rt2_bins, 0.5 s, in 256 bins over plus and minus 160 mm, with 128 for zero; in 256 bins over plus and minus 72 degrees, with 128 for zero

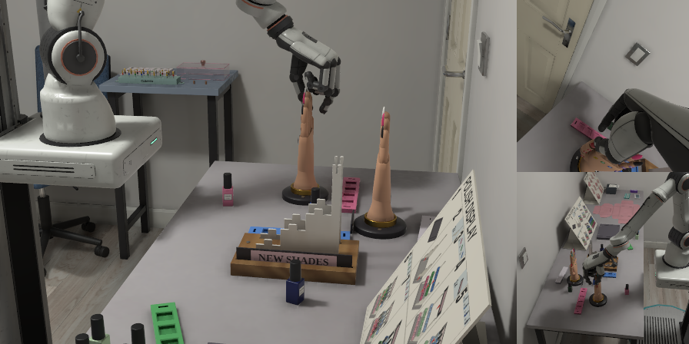R 536 275 211, 0 1 -100, 100 0 0, 2, tips 20 50 175, 22 85 178, 9 62 105, -14 57 94, -30 56 84. Base. Camera 692 -1384 627, -17 93 -33, 98 17 -1

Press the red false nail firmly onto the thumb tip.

0 129 128 142 128 128 128 211 129 114 129 127 137 128 128 128 128 128 128 128 128 128 128 128 128 128
